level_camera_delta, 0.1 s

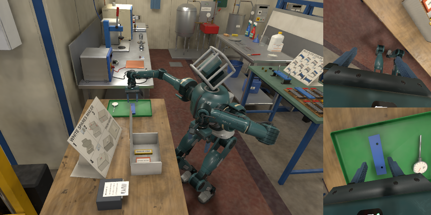R -196 841 1377, 4 97 -24, -99 0 -16, 59. L 227 727 780, 0 100 0, -58 0 81, 110. Base. Camera 1721, 3 55 84, 100 -5 0

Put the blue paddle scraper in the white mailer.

R497501505500501500500 B500500500
